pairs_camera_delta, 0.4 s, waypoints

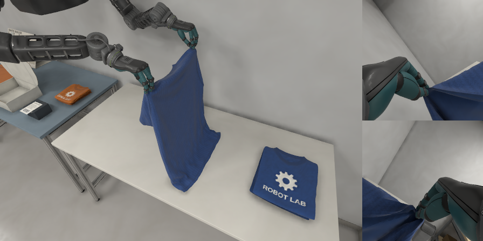R -115 -121 734, 42 78 47, 80 -7 -60, 0, tips 17 40 125, 22 52 126, 8 51 126, -12 47 121. L 55 -361 975, 43 79 45, -79 8 61, 0, tips 16 -44 124, 22 -53 127, 4 -46 124, -13 -47 122. Base. Camera 1745, 0 -73 -69

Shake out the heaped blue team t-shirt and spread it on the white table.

R: position x=+2 y=+0 z=-2 rotation rx=+0.0 ry=+0.0 rz=+0.0 thumb thumb_x=+3 thumb_y=+40 thumb_z=-22 index index_x=-4 index_y=-26 index_z=-13 middle middle_x=-3 middle_y=-13 middle_z=-7 ring ring_x=+0 ring_y=+0 ring_z=+0 | L: position x=+2 y=-1 z=-2 rotation rx=+0.0 ry=+0.1 rz=-0.1 thumb thumb_x=+4 thumb_y=-36 thumb_z=-21 index index_x=-4 index_y=+27 index_z=-13 middle middle_x=+1 middle_y=+7 middle_z=-4 ring ring_x=+0 ring_y=+0 ring_z=+0 | base forward=+1 left=+0 turn_left=+0.0
